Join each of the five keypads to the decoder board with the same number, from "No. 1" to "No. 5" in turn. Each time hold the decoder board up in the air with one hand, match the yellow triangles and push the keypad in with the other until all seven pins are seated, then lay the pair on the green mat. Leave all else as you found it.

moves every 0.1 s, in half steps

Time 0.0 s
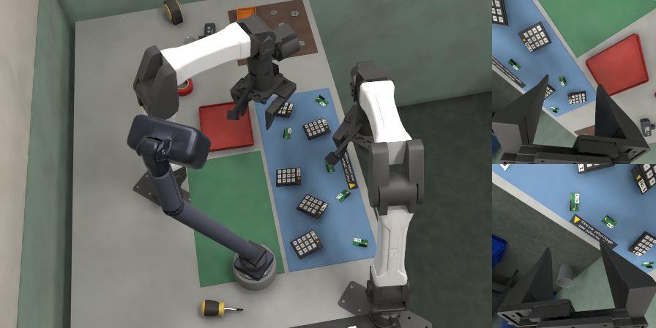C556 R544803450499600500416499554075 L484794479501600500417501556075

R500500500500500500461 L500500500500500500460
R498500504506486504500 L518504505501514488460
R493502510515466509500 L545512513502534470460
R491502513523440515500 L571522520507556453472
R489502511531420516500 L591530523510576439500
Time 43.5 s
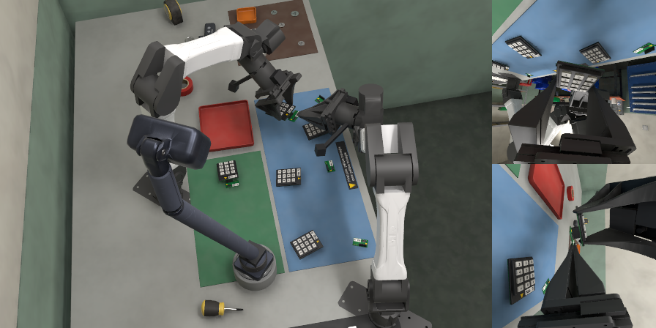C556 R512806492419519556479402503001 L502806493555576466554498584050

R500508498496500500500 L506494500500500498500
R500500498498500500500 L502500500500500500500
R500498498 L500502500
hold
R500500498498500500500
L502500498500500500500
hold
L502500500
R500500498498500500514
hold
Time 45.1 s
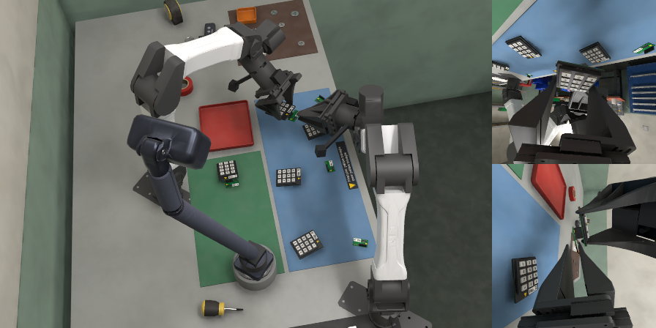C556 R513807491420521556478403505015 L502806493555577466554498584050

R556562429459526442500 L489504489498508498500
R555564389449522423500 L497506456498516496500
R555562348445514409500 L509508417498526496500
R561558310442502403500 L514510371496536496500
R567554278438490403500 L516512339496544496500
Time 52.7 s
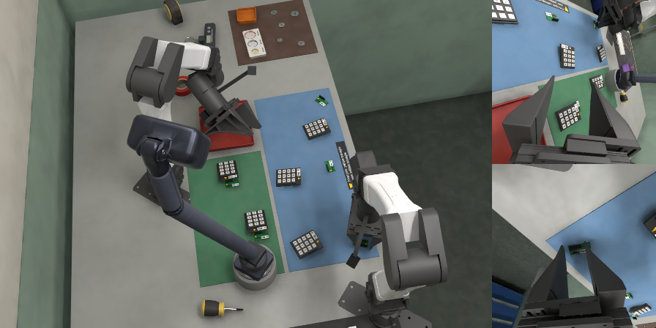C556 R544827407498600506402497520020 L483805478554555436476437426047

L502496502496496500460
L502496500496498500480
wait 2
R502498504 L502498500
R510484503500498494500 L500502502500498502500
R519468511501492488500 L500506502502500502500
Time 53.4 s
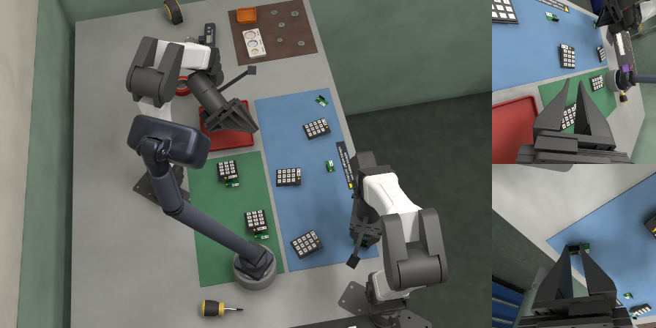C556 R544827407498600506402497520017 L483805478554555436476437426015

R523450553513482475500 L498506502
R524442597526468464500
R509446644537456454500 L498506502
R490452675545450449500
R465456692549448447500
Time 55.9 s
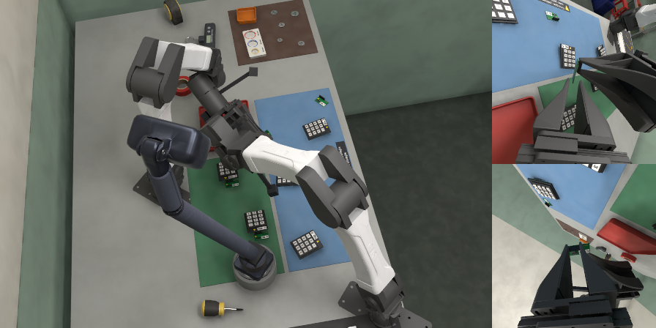C556 R493806474523555580425563478017 L484806477553556436475438426015

L523512489504500500500
L518508493502500500500
L514502497
hold
L506498502
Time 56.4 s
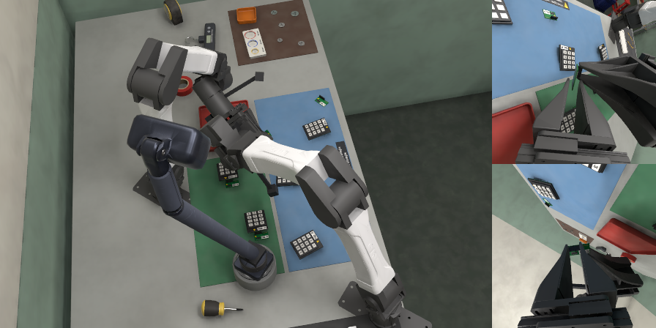C556 R493806474523555580425563478017 L487808475551557435475438426015

hold
hold
L504498502500498498485
hold
hold
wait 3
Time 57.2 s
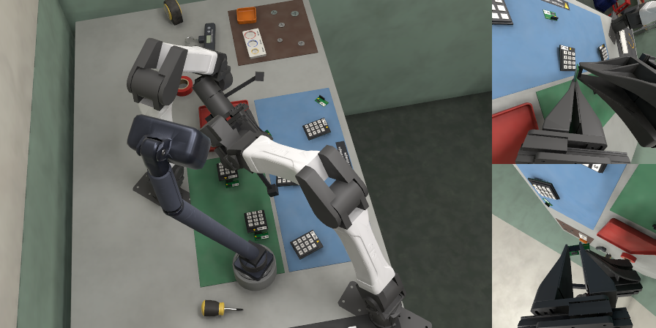C556 R493806474523555580425563478017 L487808475551557436475438425001

R500498504502500498540 L504498502500498498500
R500498504502500498540
R500498504502500498540
R502498504502500498524
hold
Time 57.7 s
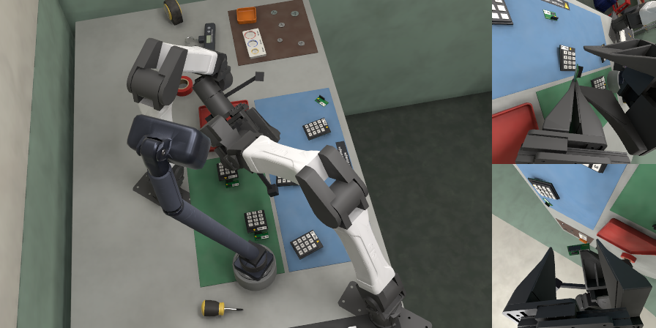C556 R493806474523555580425563478066 L487808475551557436475438425001

hold
R503502488496500498500
R508508459484496499500
R519496447472494506500 L500502504504498498500
R533472450459490518500 L494508508510500497500
R549440479454490535500 L489512513512500497500
R565416516455490547500 L489514513512502497500
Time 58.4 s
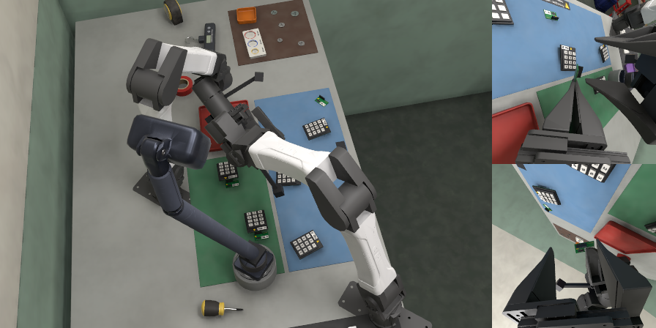C556 R497801470518564575423556470066 L486808475552558437475439424001

R579432553455494555500 L489512511
R589484585455496553500 L490510507508502500500
R590548603457496547500 L494508502506502500500
R586604607460498538500
R571630588468498532500
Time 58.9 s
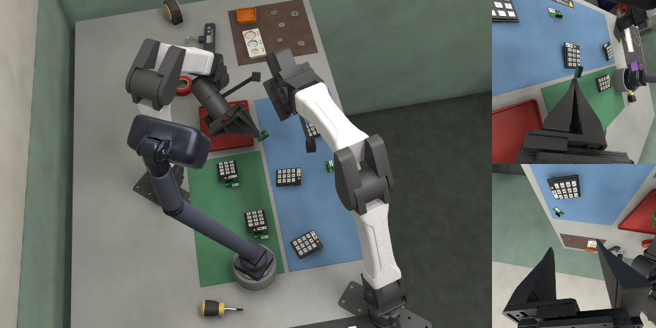C556 R516797490501579561409525468066 L485809477552559439475442423001

R552634559475498524500 L498504502
R532616532483498515500
R511586513491496511500
R498554506496496506500
R494530504
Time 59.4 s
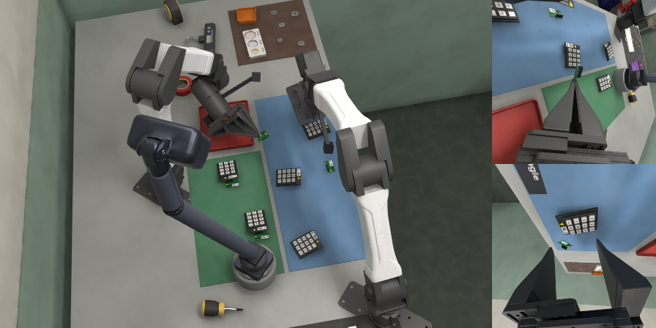C556 R525817495494587549406512467066 L485809477553559439475442422001

R492516506
R494508506502498502500
hold
hold
hold
R493514510504498502509
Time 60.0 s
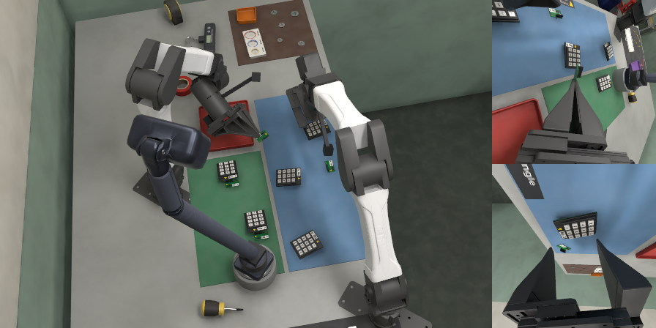C556 R525819496493587549406512467066 L485809477553559439475442422001

R489526515506500504500
R487540511504500504500
R486546505502500504500
R488540503500500504500
R490530501
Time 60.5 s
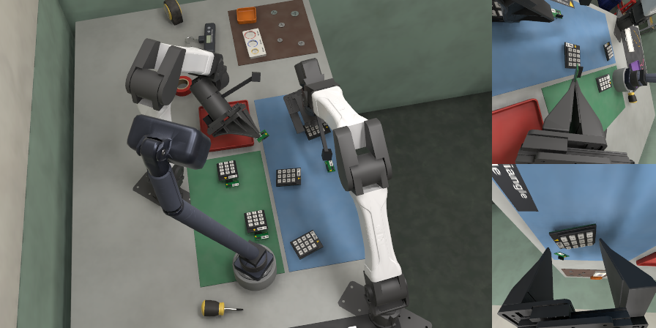C556 R524825496493587549406511467075 L485809477553559439475442422001

R490518503500500504500
hold
hold
hold
R494504504500500502460
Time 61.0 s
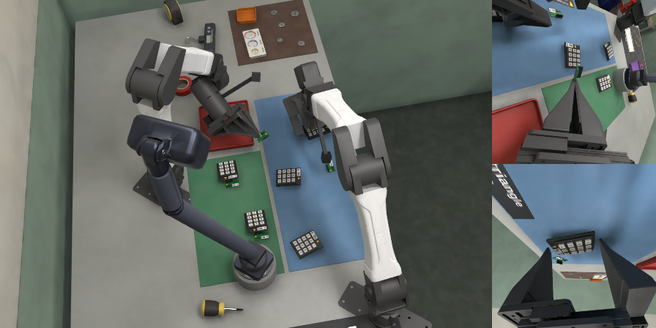C556 R523827496492587549406511466075 L485809477553559439475442422001

R494504504500500502460
R496504502500500502460
R496504502500500502490
R498500498500500500490
R503486490498496496490 L500502500500500500500
R509466481495488490500 L504502500498498500500
R507430480501472478500
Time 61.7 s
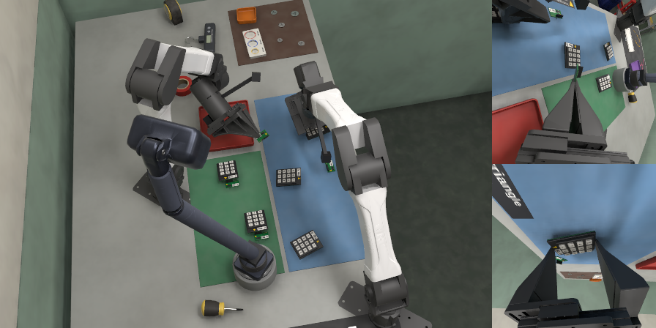C556 R523827496492587549407511466063 L485809477553559439475442422001

R501396480510454467500 L504504500
R484372465517434457500 L502502502498496498500
R471362446523420449500 L502502502
R460364430529410442500
R455372425532406438500
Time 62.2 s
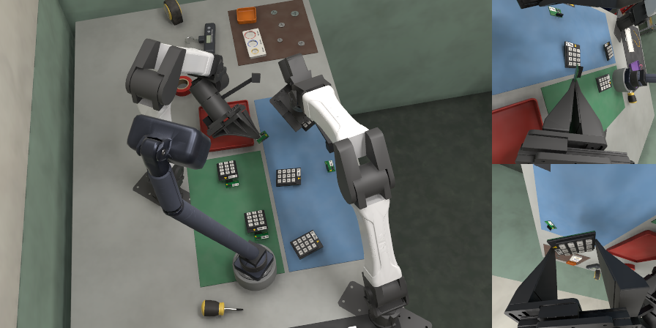C556 R517804489491582556427533440063 L485810476553559439476441423001

R456390427534406436500
R450410435536406434500
R447444447534408432500
R439476458532408430500
R434508464528410428500
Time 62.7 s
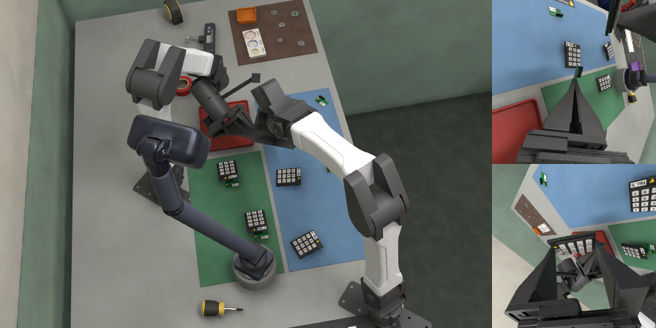C556 R506791473485577563484561422063 L485810476553559439476441423001

R428532466526412428500
R426548464522414431500
R430556466518420439500
R447554479513436451500
R464552496510452463500
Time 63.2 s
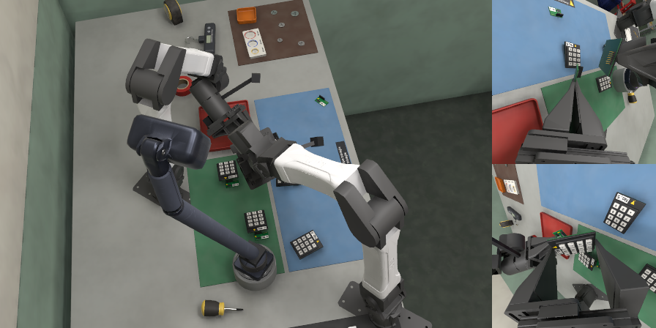C556 R494802463484579560545560434063 L485810476553559439476441423001

R477538513507470478500
R485520523
R489506525
R493498520
hold
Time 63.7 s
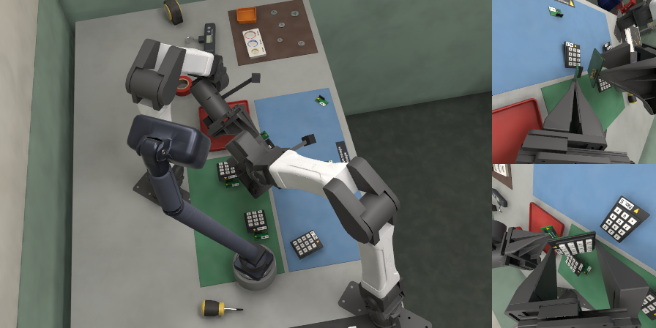C556 R492808465484580559559555441063 L485810476553559439476441423001

hold
R494496506502498502500
hold
R496498506
R500502508502500498500
R505504510500502496500
R503504514502502496500
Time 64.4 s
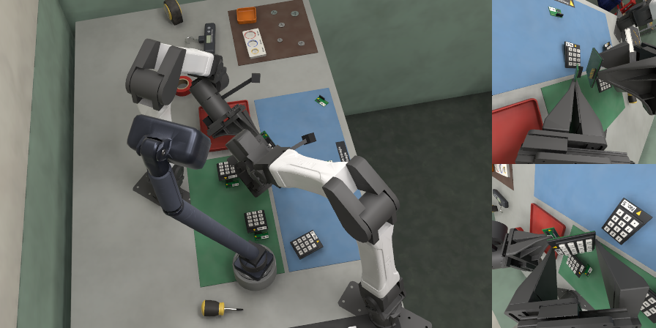C556 R492808466485579559559555441063 L485810476553559439476441423001

R503502516
R503502512
R501500510
R500498508
hold
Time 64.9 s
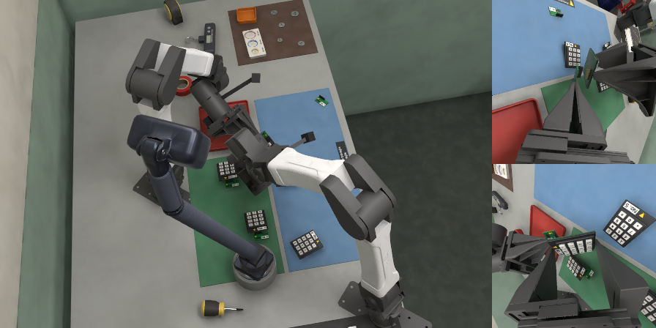C556 R492809467486579559559555441063 L485810476553559439476441423001

hold
R502496504
hold
hold
hold
R504496504504500498500
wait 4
R498496506502498500500
R496500508
R496502508
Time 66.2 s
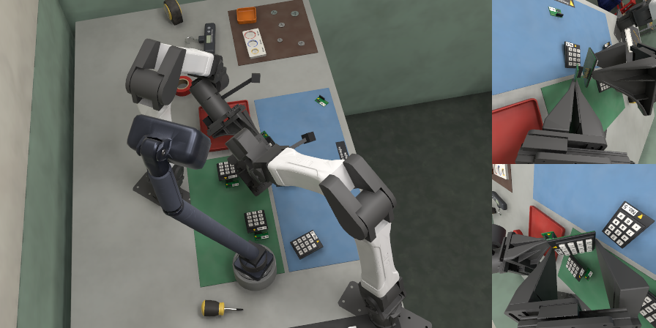C556 R493809467486580559559554440063 L485810476553559439476441423001

R497502510502498502500
R497502510
hold
R496502506
hold
hold
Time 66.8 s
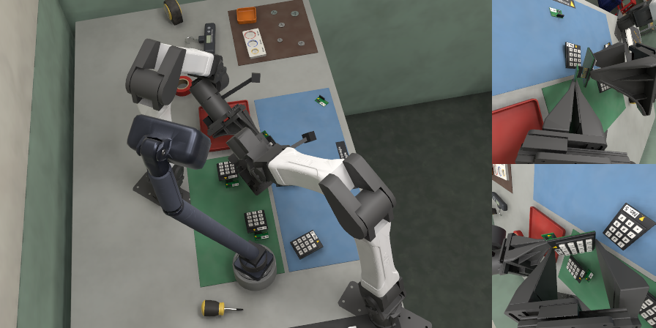C556 R493810468486579559559555440063 L485810477553559439476442422001

R508502504502502498500 L497490488492502500500
R518504505502506494500 L492480474486504501500
R523502509504506494500 L490472465480504501500
R525502515506504492500 L485466457474506502500
R533506518505506490500 L483460451472506502500
R541510520 L481456447468508502500
R547512519505510490500 L481454443466508502500
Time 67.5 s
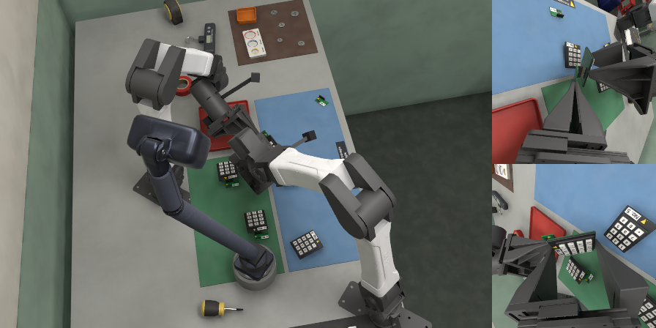C556 R494810469486579560560555442063 L485810476553558438476441423001

R551514515503512488500 L480454439
R551512513 L480454439466510502500
R549510509
hold
hold
R530510498498512492500 L488476469482506503500
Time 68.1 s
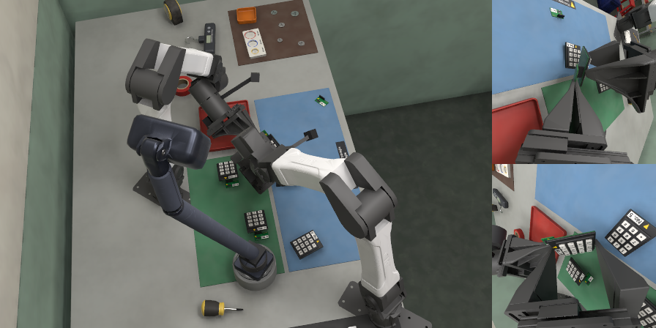C556 R494811470484578560561556443063 L485810476553558438476440424001

R515510491494510496500 L496496494498504502500
R501506490492508498500 L498504506504502502500
R491502490492506500500 L501510514508500502500
R488498493494502500500 L503512516508498500500
R488494495498498500500 L503512516508498500500
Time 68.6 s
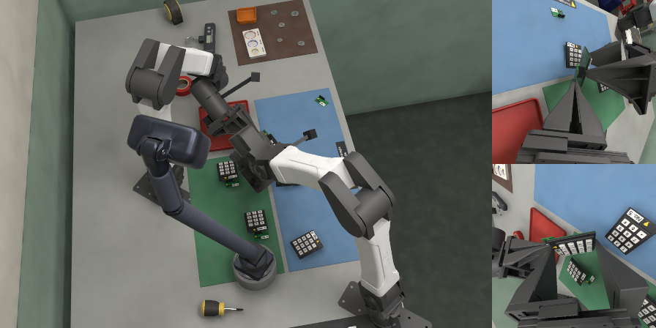C556 R493810470485579559560555441063 L485810477553559439477441423001

R492494498 L505510514
R494494500502498500500 L505508510506500500500
R500496500502500500500 L502504504504502498500
R504498502502502498500 L500500502502502498500
R506498502502504498500 L500500500
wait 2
L500500500502500500514
hold
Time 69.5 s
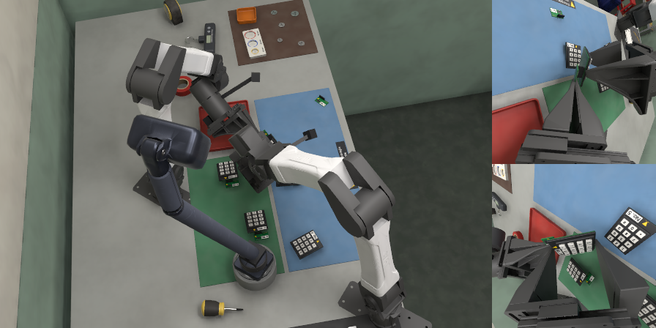C556 R493810469485580559560555441063 L485810477553559439476441423010

hold
hold
L498500502502502500500
L484496505508512498500
L471492510518524495500
L463498518535540490500
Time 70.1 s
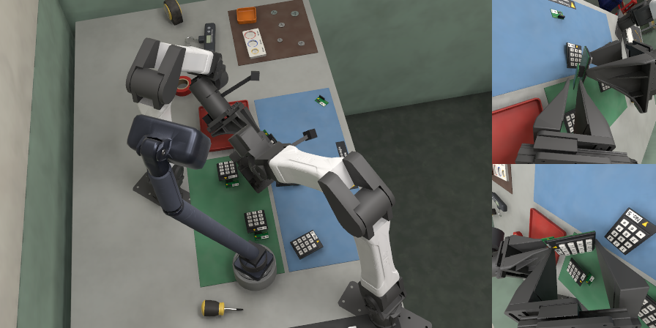C556 R493810469485579559560555441063 L484809478553560440474444421015

L465506524553556487500
L474520528569570482500
R502502498498502500500 L484532531581582479500
R499520480486502509500 L490540537587590477500
R492542460471502520500 L497544544591594477500
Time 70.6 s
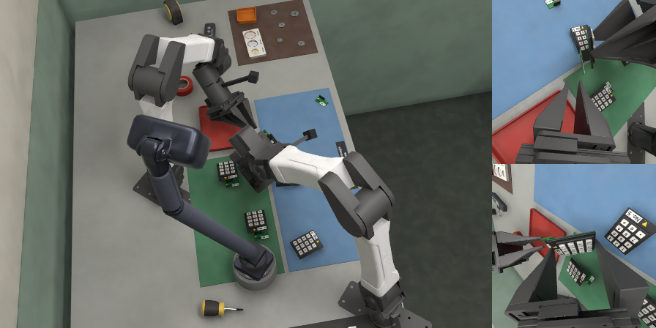C556 R493810469486580559559554441063 L482811483540575448441477422015

R481558447450506533500 L499542556591596479500
R467564442430512544500 L502540566591598483500
R451550451417520553500 L506536576589598487500
R439536458409526559500 L509532586590600491500
R434518468409528561500 L514524595590600495500
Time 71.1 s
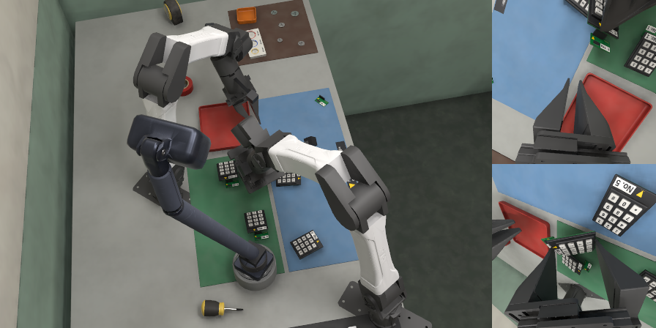C556 R489817466472588538546547425063 L484815491529591469411514458015

R437506478417528561500 L518516603590598497500
R447512491431524552500 L524504609590598501500
R462522502448520539500 L533494612590596505500
R476538499463514526500 L543480614589592507500
R485546491 L549468609583584509500
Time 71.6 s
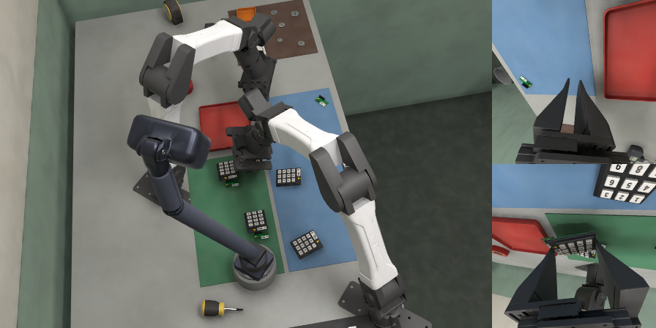C556 R480820469447584510521524405063 L490815508524597507406522528015

R491542486485504509500 L550462595573570510500
R493530488490502505500 L547462577561556508500
R494518496 L537470556545540507500
L526478541530526504500
L516486527520516503500
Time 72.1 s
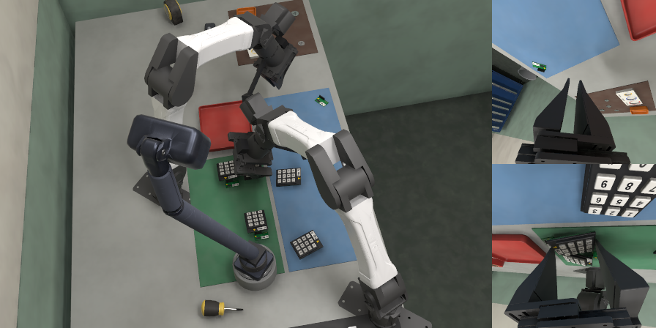C556 R480825467446584505519518403063 L499809520528591530421504561015

L509492519
hold
hold
hold
L502500506
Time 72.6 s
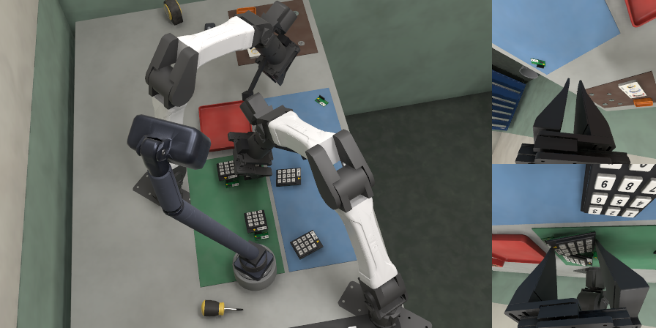C556 R480825467445584505519518403063 L500808522528590533423501564015

R496504500500500502512 L502500506504502502521
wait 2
R498506496
R500504494496500500500
R505490484490502499500
R517472475486504497500
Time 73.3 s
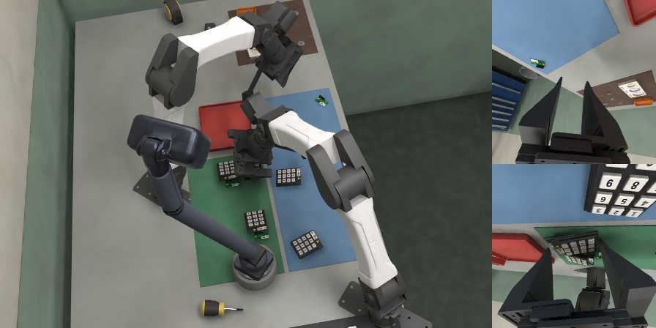C556 R479825467445583506519519404075 L500808522528590533423500564036

R535450480480514501500
R558432493476526505500
R597434508473542512500
R631446518467556512500 L504500502502502500500
R657462515463566514500 L515500487500506500500
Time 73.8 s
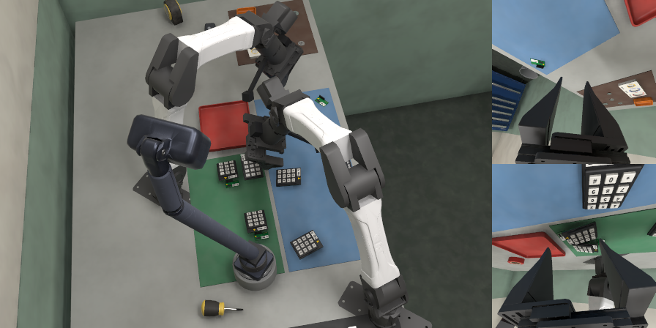C556 R492815470443582508503511401075 L500808522528590533423500564036

R669470506459570516500 L530500468500512500500
R672472494459574520500 L552500437498522500500
R673470484459574524500 L571502408498532500500
R669466472460576528500 L585502377500540502500
R666464464462576530500 L592504354500546502500
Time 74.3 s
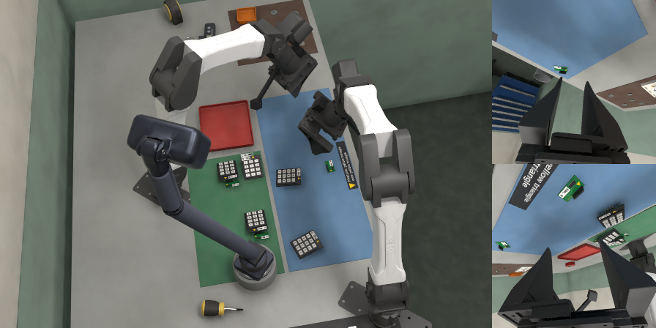C556 R526810473441579519458490410075 L510808510533590528434501575036

R660464456464576532500 L588504336500550502500
R651464451470574532500 L582506331502552500500
R631468450476566527500 L582508331504550494500
R605472454481554525500 L581514339503546490500
R570476464487538519500 L560534368504538492500
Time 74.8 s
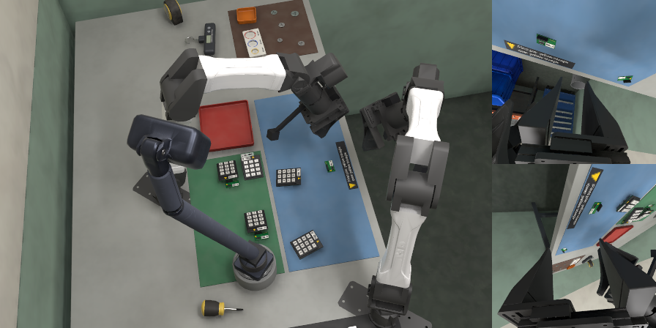C556 R557805466442574534426470440075 L526809477541590516463501593036

R543482473491526515500 L536556402502526496500
R517486483 L511562443500514502500
L500552474
R498492492496504506500 L502532492500500500500
L504518500
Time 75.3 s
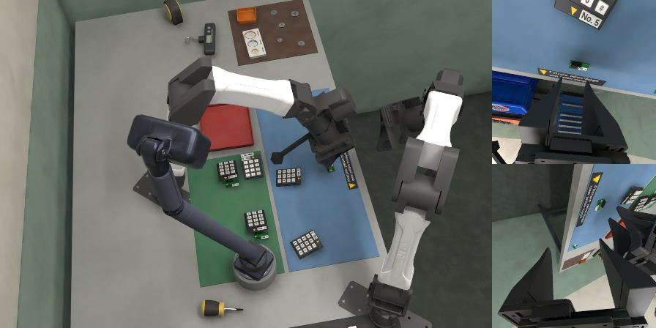C556 R564803463442572538422464449075 L528818464541591510476500597036

R496494496 L506510504
hold
hold
hold
L512514501502500496500
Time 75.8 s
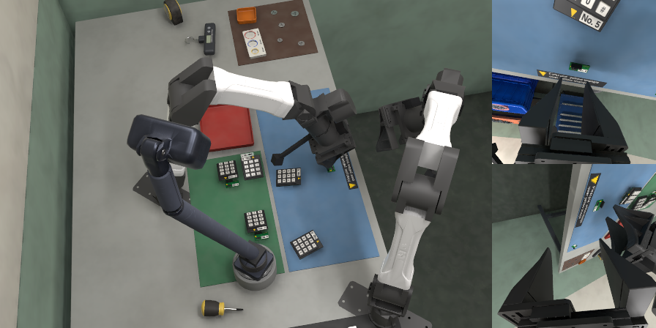C556 R564803463442572538422464450075 L528819464542590510476501597036

L516528503500502492500
L512540503500502494500
L506546504500502496500
L504536504500502498500
L504528502
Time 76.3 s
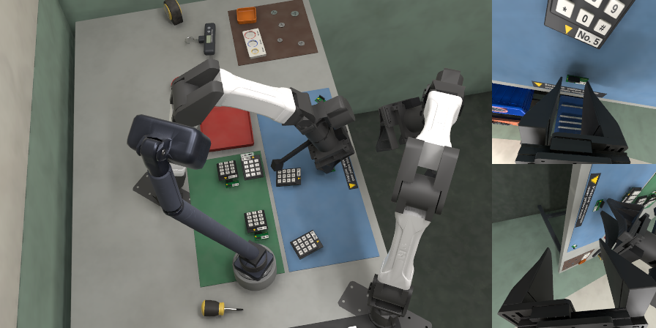C556 R564803463442572538422464450075 L528826464541591510476501597036

L504516502
hold
hold
hold
R496494498500502504460 L506502500500502498464
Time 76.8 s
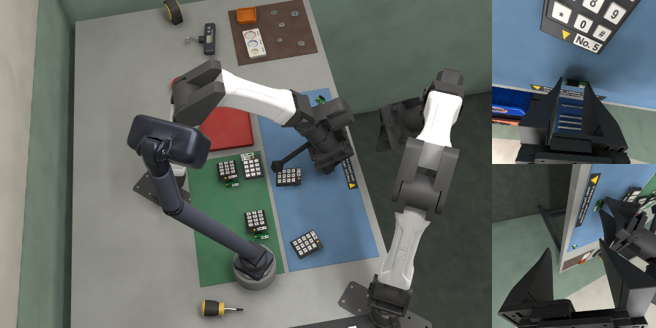C556 R564803463442572538422464450075 L528827464542590510476501597036

R496494498500502504460
R496494498500502504460 L504502500
R496496500500500502468
R496496500
hold
R492496498498502504500 L504498502
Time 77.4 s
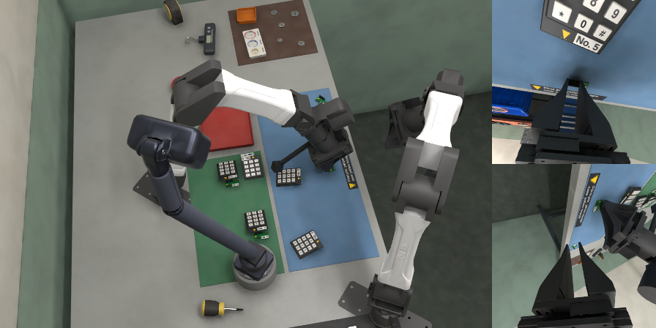C556 R563803463442572538422463450016 L528827464542590510476501597018

R473496492491504513500 L508480506504500496500
R449494483481506523500 L514456507509496487500
R416492475468506536500 L528416496520494465500
R386488467457506547500 L531384478529494440500
R359486456445504553500 L498378440530498424500
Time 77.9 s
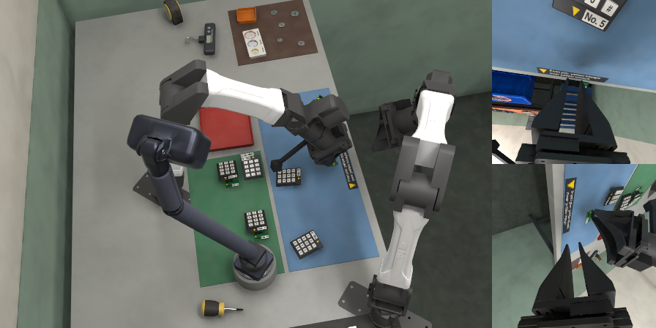C556 R553803460433568530427448455016 L529817462555582516476497597018

R341482449435502556500 L461388412525504416500
R338482441431500552500 L430416408518508425500
R348480441431498546500 L423446420510508437500
R373482445440496536500 L441468449505504454500
R401484456452498527500 L462480472502500466500
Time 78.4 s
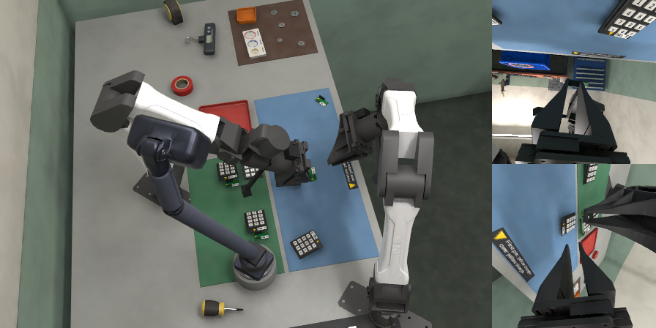C556 R526802451417555504445420476016 L514807445581557516484495599018

R432488468463498518500 L483484487
R457490479475500514500 L496486494499498484500
R473492488
R484492493488502507500
hold
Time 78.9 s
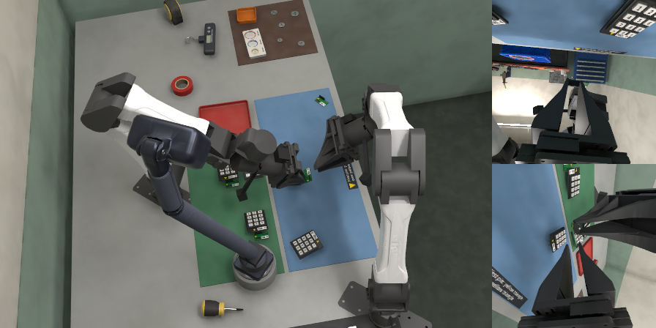C556 R519801448414551496450414485016 L512806444585551516484496599018

hold
hold
R484502505500502504500
R474508508504500504500
R468514506
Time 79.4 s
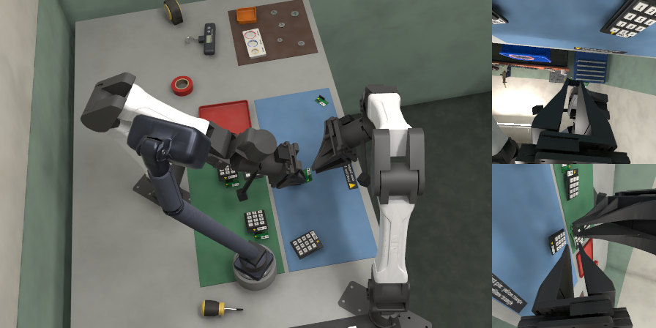C556 R518801448414550495451414486016 L512806444585551516484496599018

R470512504506498504500
R478508503
R486502503
hold
hold
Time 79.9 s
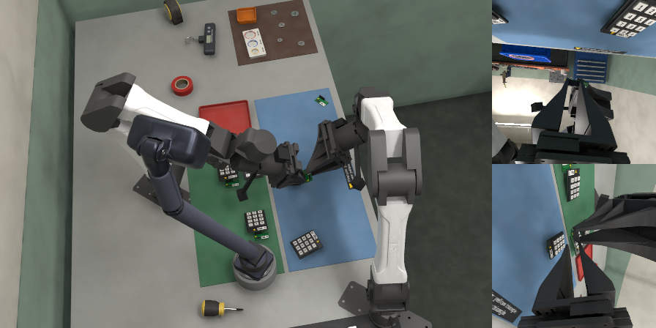C556 R515804447413550495451414484016 L512806444585551516484496599018

hold
R496494502500502502485
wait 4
R498496502500500502500
hold
hold
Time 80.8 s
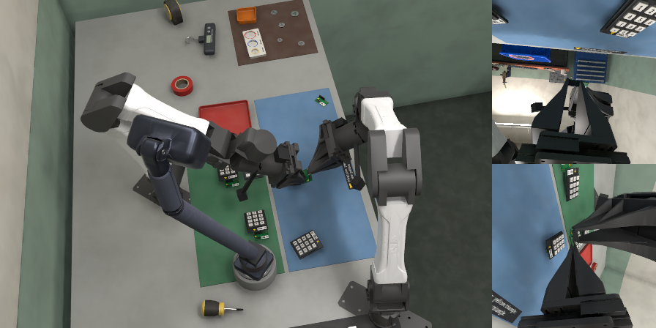C556 R514804448413550496452414484001 L512806444585551516484496599018

L504496500500498496540
L504496500500498496540
L504496500500498496537
R496496500
L498498502498496500500
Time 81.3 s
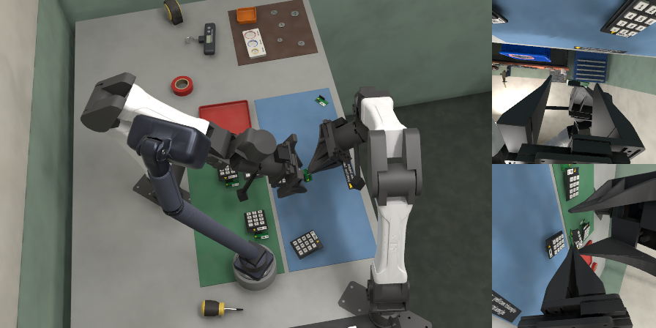C556 R514804448413550496452414484001 L512806444585550516484496599066

L468514502497494514500
R500496502500502502500 L436528500494492530500
R516492503502506500500 L417526493483488549500
R538486506504510498500 L415516487472482566500
R573472512508520496500 L437492484461470578500
